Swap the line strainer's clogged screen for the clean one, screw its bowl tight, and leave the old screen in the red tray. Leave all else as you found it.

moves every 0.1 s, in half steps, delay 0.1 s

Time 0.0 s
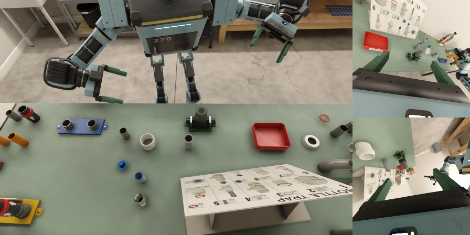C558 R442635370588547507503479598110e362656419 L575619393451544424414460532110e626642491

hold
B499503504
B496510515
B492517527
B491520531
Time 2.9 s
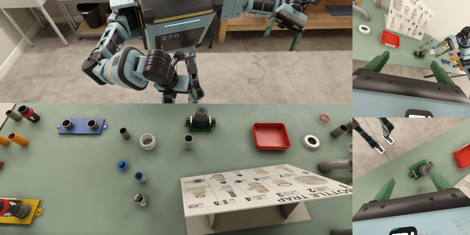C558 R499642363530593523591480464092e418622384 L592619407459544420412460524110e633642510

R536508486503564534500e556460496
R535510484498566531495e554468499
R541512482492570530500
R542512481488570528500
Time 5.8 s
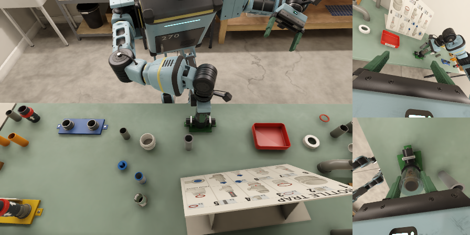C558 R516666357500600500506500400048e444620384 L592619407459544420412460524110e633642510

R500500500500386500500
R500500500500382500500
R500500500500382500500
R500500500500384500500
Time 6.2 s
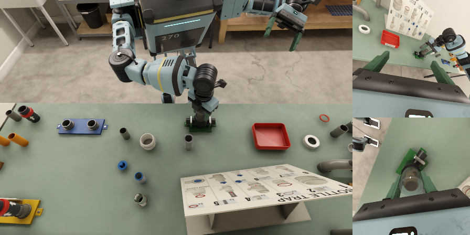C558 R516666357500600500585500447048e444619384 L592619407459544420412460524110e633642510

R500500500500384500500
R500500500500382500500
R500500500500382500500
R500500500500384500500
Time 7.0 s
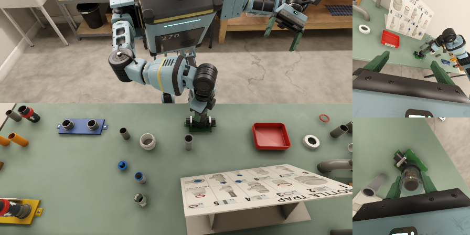C558 R516666357500600500535500594048e444619384 L592619407459544420412460524110e633642510

R500500500501384498500
R500500500502384501500
R500500500502384501500
R500500500502382501500
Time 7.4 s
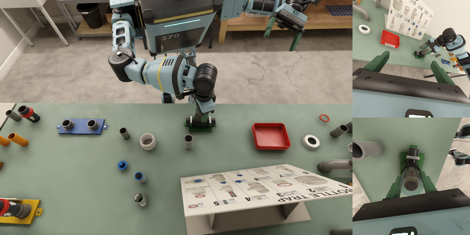C558 R516666357500600500460500592048e444619384 L592619407459544420412460524110e633642510

R500500500502382501500
R500500500502384501500
R500502500502384501500
R500502500502384501500
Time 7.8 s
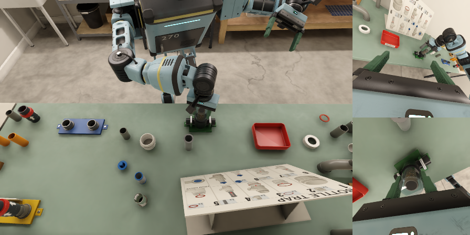C558 R516666357501600500401501516048e444619384 L592619407459544420412460524110e633642510

R500502500502382501500
R500502500500382500500
R500502500500382500500
R500502500500390500511
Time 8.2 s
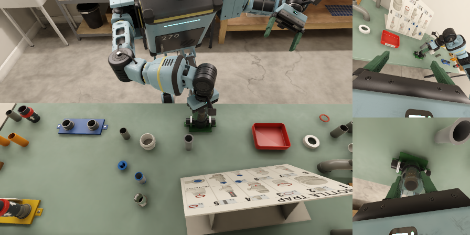C558 R516666357501600500418501442048e444619384 L592619407459544420412460524110e633642510

R500502500500432500500
hold
hold
R500498500500508500500
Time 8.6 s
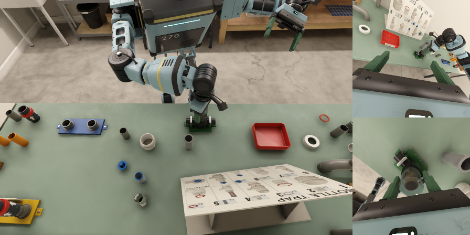C558 R516666357501600500448501415059e444619384 L592619407459544420412460524110e633642510

R500498500500546500500
R500500500499590502500
R500500500499610502500
R500500500500612500500
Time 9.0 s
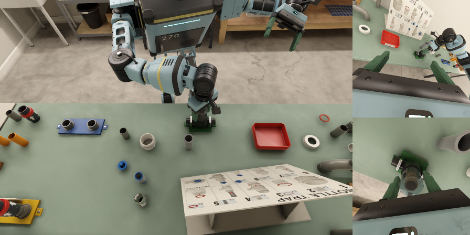C558 R516666357500600500416500446059e444619384 L592619407459544420412460524110e633642510

R500500500501612498500e498494499
R498502499500612500500
R499500497500614500500
R500500500500614500500
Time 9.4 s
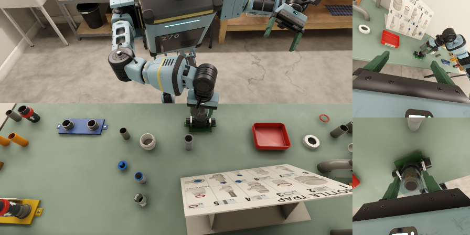C558 R516666357500600500404500528059e444618384 L592619407459544420412460524110e633643510

R502500501500612500500
R500500500500612500500
R500500500500612500500
R500500500500614500500
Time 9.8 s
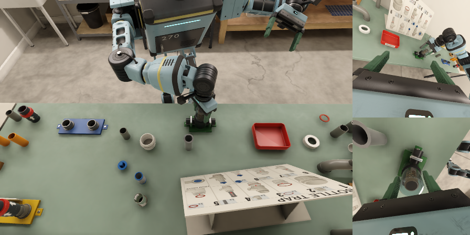C558 R516666357500600500458500591059e444618384 L592619407459544420412460524110e633642510

R500500500500612500500
R500500500500612500500
R500500500500614500500
R500500500500614500500
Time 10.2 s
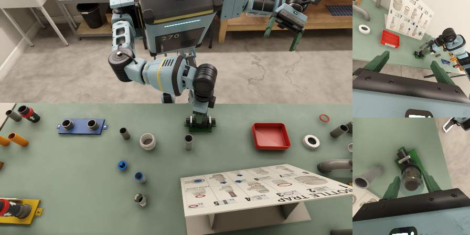C558 R516666357501600501541499591059e444619384 L592619407459544420412460524110e633642510

R500500500499612502500
R500500500499614502500
R500500500500602500478
R500500500500560500500
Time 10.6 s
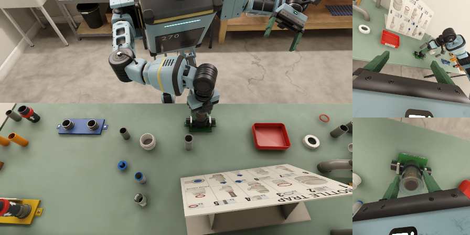C558 R516666357500600500596500529059e444619384 L592619407459544420412460524110e633643510

R500500500500520500500
hold
R500500500500488500500
R500500500500446500500
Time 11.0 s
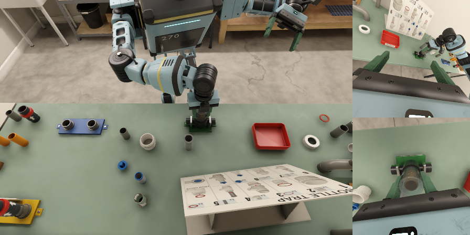C558 R516666357500600500599500513048e444619384 L592619407459544420412460524110e633643510

R500500500500408500500
R500500500500392500500
R500500500500388500500
R500500500500386500500
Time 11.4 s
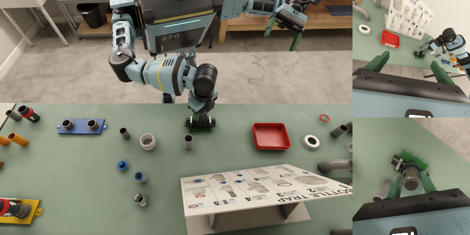C558 R516666357500600500569500573048e444619384 L592619407459544420412460524110e633643510

R500500500500386500500
R498500499500386500500
R498500499500386500500
R498500499500388500500
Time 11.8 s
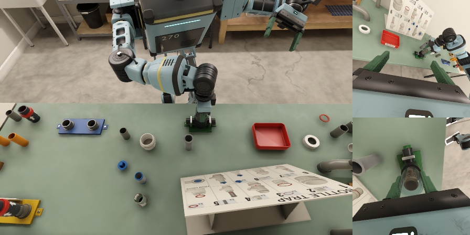C558 R517666357500600500490500599048e444619384 L592619407459544420412460524110e633643510

R498500499500388500500
R498500499500388500500
R498500499500388500500
R498500499500386500500
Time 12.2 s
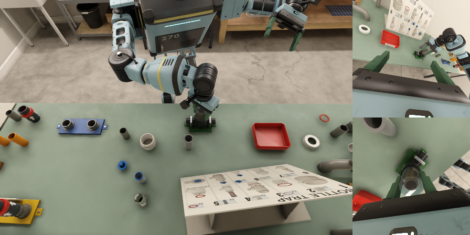C558 R516666357500600500418500558048e444619384 L592619407459544420412460524110e633643510

R499500497500386500500
R499500497500386500500
R499500497500388500500
R499500497500388500500
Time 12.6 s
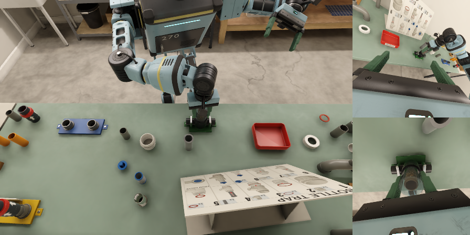C558 R516666357500600500403500476048e444619384 L592619407459544420412460524110e633643510

R499500497500386500500
R501500498500402500511
R501500498500444500500
R500500500500482500500
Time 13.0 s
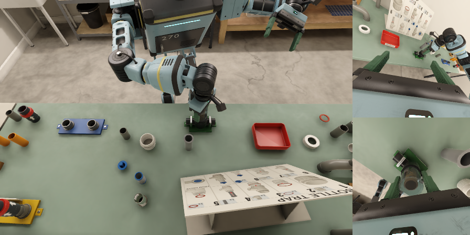C558 R516666357500600500446500416059e444619384 L592619407459544420412460524110e633643510

hold
hold
hold
R500500500500548500500
R500500500500594500500
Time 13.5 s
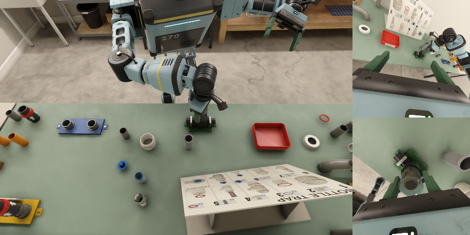C558 R516666357500600500448500414059e444619384 L592619407459544420412460524110e633643510

R500500500500610500500
R502500501500612500500e502496501
R502500501500614500500
R500500500500614500500
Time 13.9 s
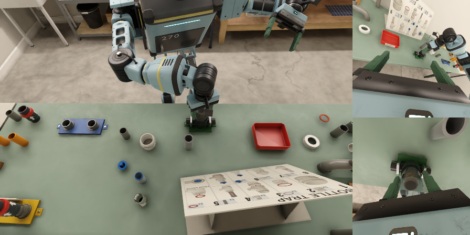C558 R516665357500600500401500485059e444618385 L592619407459543420412460524110e633642510

R500502500500612500500
R500500500500612500500
R500500500500612500500
R500500500500612500500
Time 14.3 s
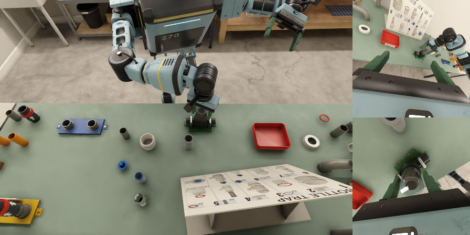C558 R516666357500600500424500565059e444619385 L592619407459544420412460524110e633642510

R500500500500612500500
R500500500500612500500e498496499
R500502500500612500500
R500500500500612500500
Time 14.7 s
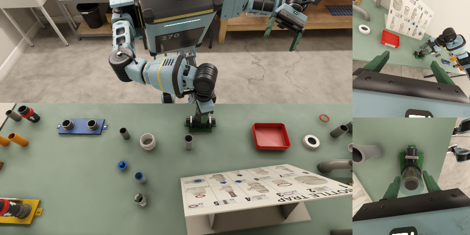C558 R516666357500600500488500599059e444619384 L592619407459544420412460524110e633643510

R500498500500614500500
R498500499500614500500
R500500500500612500500
R500500500500612500500
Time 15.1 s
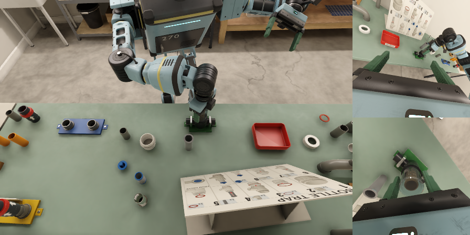C558 R516666357500600501567499574059e444619384 L592619407459544420412460524110e633643510

R500500500499612502500
R500500500499612502500
R500500500500612500500
R500500500500612500500
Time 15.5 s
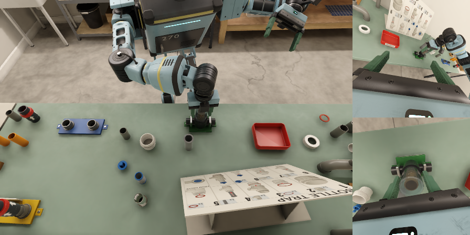C558 R516666357500600500600500499059e444619384 L592619407459544420412460524110e633643510

R500500500500608500478
R500500500500570500500
R500500500500526500500
hold
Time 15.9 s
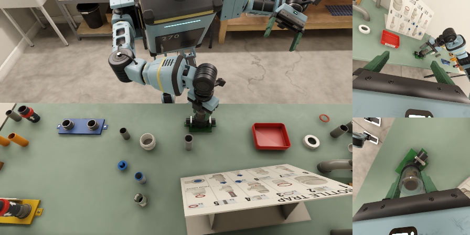C558 R516666357500600500573500432048e444619384 L592619407459544420412460524110e633643510

R500500500500494500500
R500500500500456500500
R500500500500414500500
R500500500500392500500
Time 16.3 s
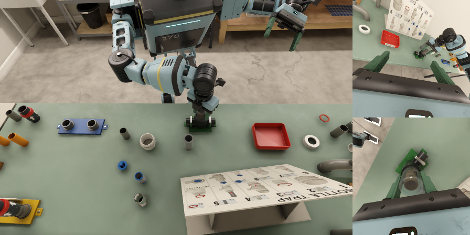C558 R516666357500600500586500450048e444619384 L592619407459544420412460524110e633643510

R500500500500388500500
R500500500500388500500
R500500500500386500500
R500500500500386500500
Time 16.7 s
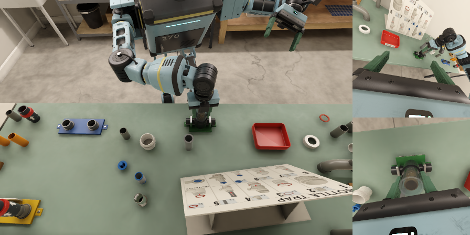C558 R516666357500600500598500521048e444619384 L592619407459544420412460524110e633643510

R500500500500386500500
R500500500500386500500
R500500500500388500500
R500500500500388500500
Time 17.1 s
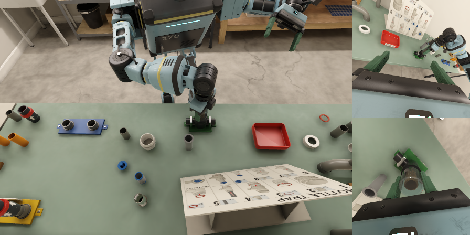C558 R516666357500600500548500588048e444619384 L592619407459544420412460524110e633643510

R500500500500388500500
R498500499500388500500
R498500499500386500500
R498500499500386500500
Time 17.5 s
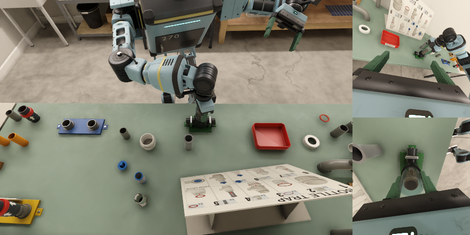C558 R516666357500600500466500594048e444619384 L592619407459544420412460524110e633643510

R500500500500388500500
R500500500500388500500
R500500500500386500500
R498500499502386501500
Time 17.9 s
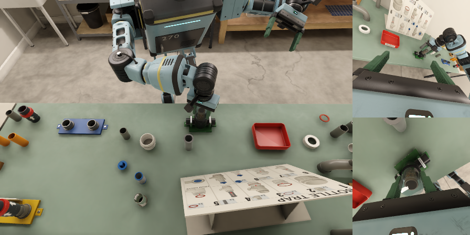C558 R516665357500600500407500536048e444619384 L592619407459544420412460524110e633643510

R498500499502388501500e502492501
R500500500502388501500
R500500500502386501500
R500500500500390500511
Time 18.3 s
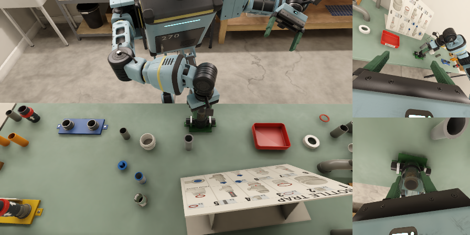C558 R516665357500600500412500453048e444618384 L592619407459543420412460524110e633642510

R500500500500426500500
R500500500502470501500
R500500500
hold
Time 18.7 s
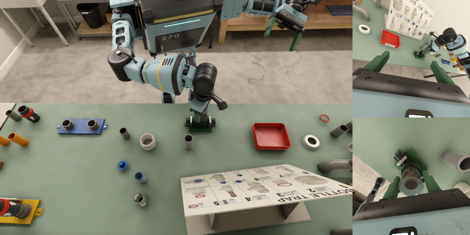C558 R516665357500600500450501414059e444618384 L592619407459544420412460524110e633642510

hold
R500500500500548500500
R500500500500594500500
R500500500500612500500
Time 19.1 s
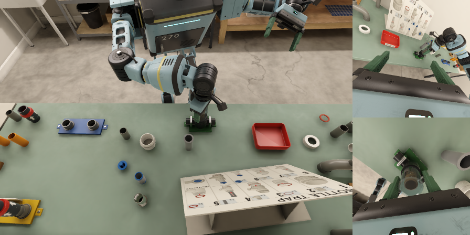C558 R516665357500600501438501422059e444618384 L592619407459544420412460524110e633642510

R500500500500612500500
R500500500500612500500
R500500500500614500500
R500500500500614500500
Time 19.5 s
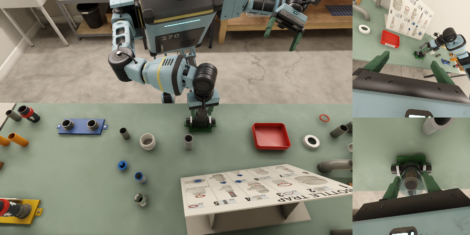C558 R516665357500600501400500505059e444618384 L592619407459544420412460524110e633642510

R500500500500612500500
R500500500500614500500
R500500500500614500500
R500500500500612500500
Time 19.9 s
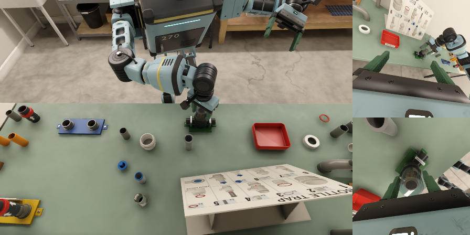C558 R516665357501600500439500579059e444619384 L592619407459544420412460524110e633642510

R500500500500612500500
R500500500502614501500e502494501
R500500500502614501500
R500500500499612502500
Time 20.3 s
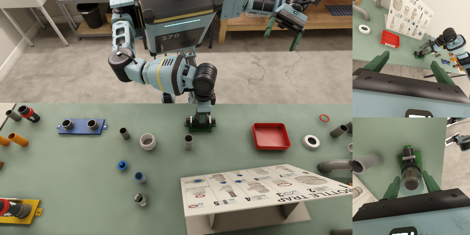C558 R516665357500600501520499598059e444618385 L592619407459543420412460524110e633642510

R500502500499612502500
R500500500500614500500
R500500500500612500500
R500500500500612500500
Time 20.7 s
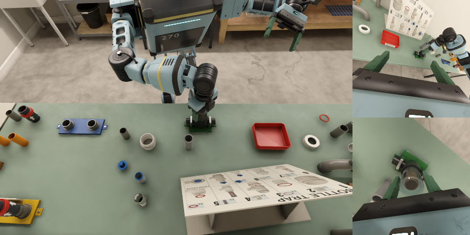C558 R516665357500600501581500558059e444618385 L592619407459544420412460524110e633642510

R500500500500612500500
R500500500500612500500
R500500500499614502500
R500500500499614502500
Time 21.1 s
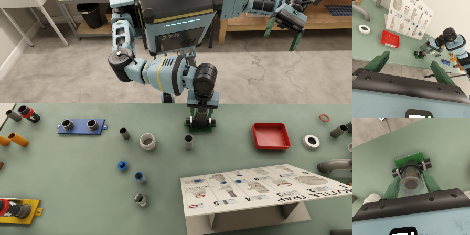C558 R516665357501600500597499478059e444619385 L592619407459544420412460524110e633642510

R500500500500612500500
R500500500500610500478
R500500500500574500500
R500500500500530500500
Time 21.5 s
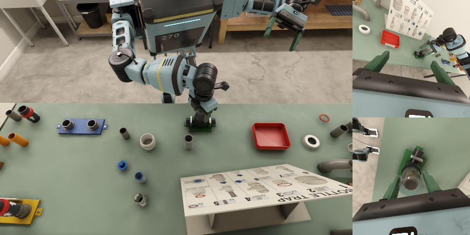C558 R516665357500600500548500412055e444619385 L592619407459544420412460524110e633642510

hold
R500500500500496500500
R500500500500460500500
R500500500500416500500
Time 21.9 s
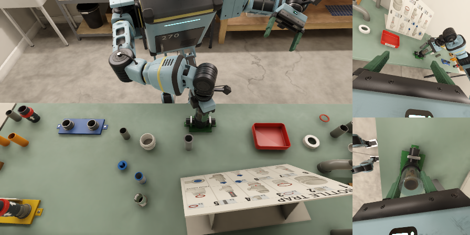C558 R516665357500600500536500407048e444619385 L592619407459544420412460524110e633642510

R500498500500394500500
R500498500500388500500
R500498500500388500500
R500498500500386500500
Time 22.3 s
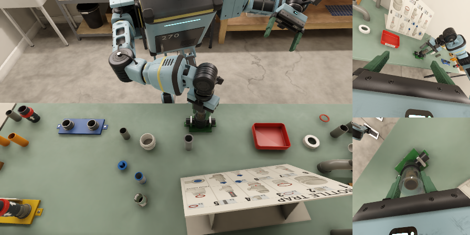C558 R516665357500600500593500464048e444619385 L592619407459544420412460524110e633642510

R500496500500386500500
R500496500500386500500
R500496500500388500500
R500496500500388500500
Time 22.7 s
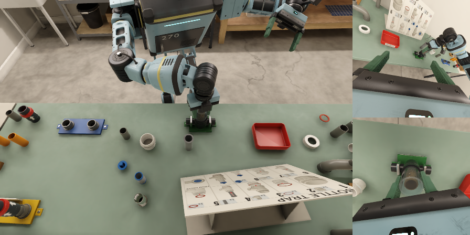C558 R516665357500600500593500538048e444619385 L592619407459544420412460524110e633642510

R500494500502388501500 L496508495496506502495
R500494500502386501500 L486530485488522509500
R500494500500386500500 L473548475484532511494
R500494500500386500500 L455556466489534503500
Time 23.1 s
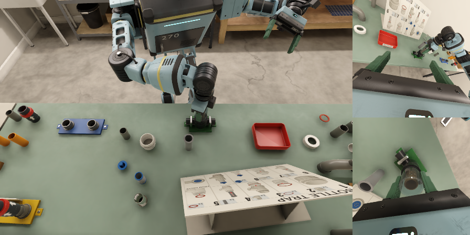C558 R516665357500600500523500597048e444619385 L589624405448537423416458536100e631650508

R498494499502386501500 L440552464495528492495e508494463
R498494499500388500500 L440542469505520484500e516470454
R498494499500388500500 L444534476511512478494e511476442
R498494499500390500500 L448528478514506476500e497504419
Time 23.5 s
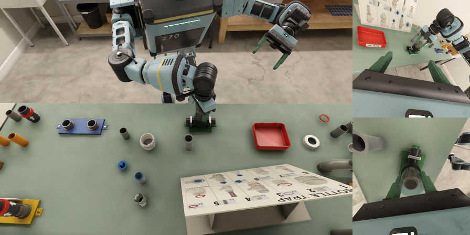C558 R516665357501600500450500587048e444619384 L579634398437539433422463551095e633647501

R498494499500390500500 L443524478518502474495e487520401
R498494499500390500500 L437522477521500468500e472522374
R498494499500388500500 L431522475525498461495e460510355
R499494497500386500500 L426520475527494458500
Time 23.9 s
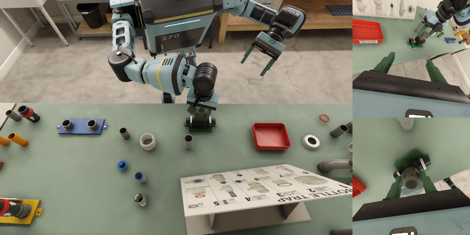C558 R516665357501600500402500521048e444619384 L566639393445559441417472549084e630650480

R499494497500386500500 L425516477528492454497
R499494497500388500500 L434514482524490456500
R501494498500388500500 L445508486517488464500e444444402
R500498500499412502500 L465504493510490476500e465448442
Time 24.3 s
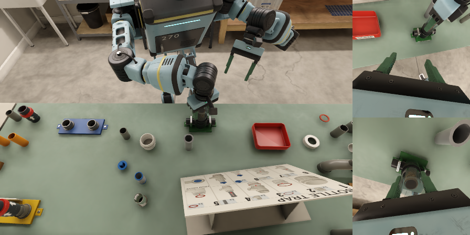C558 R516664357501600501420501440048e444618384 L551644388472584453409492540076e617644448

R499502502500458500500 L486502496e487474478
R502502501500490500500 L498500499501500498500
R502502501
hold
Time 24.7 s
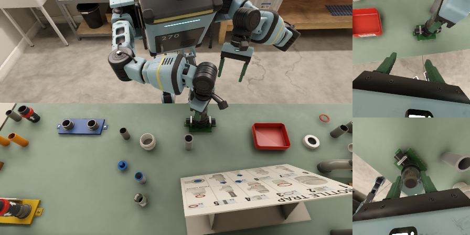C558 R516664357500600500450500414048e444618385 L546644387484589457407500536076e613637440

R500484500
R500456500
R500432500
R499420502
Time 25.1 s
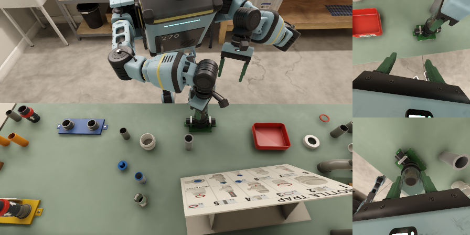C558 R516660357500600500449500414048e445616385 L546644386484589457407500536076e613637440

R485426498496502495500 L487502490e495492492
R456444492489508491500 L465504472497500501500e484480479
R428466488483514485500 L443508452496498502497e464484462
R413484486479518481500 L426510440496498502500
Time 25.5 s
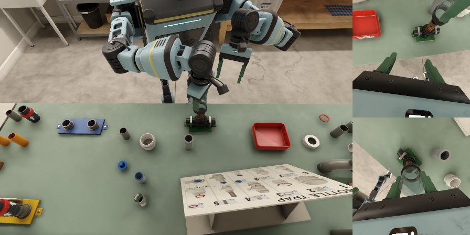C558 R512645356503600496447498415048e440608385 L543645384483588456407500536076e611635438

R410494484477520480500e369506508 L422514435493498503496
R410496484477520480500 L422518435492498502500
R410496486476518481500 L432518443495498501500
R410496486478518482500 L447514457496498502500
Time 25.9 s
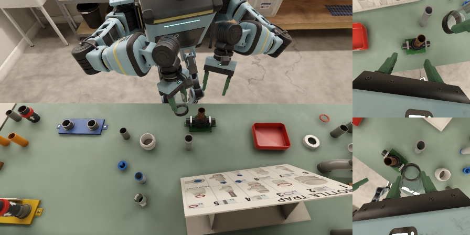C558 R493642352517596478435494425048e412610386 L526648370483586452406500534071e598635427

R419496487480516483500 L467510473
R439494489485512486500 L487506487497500501500
R462496494491508492500
hold
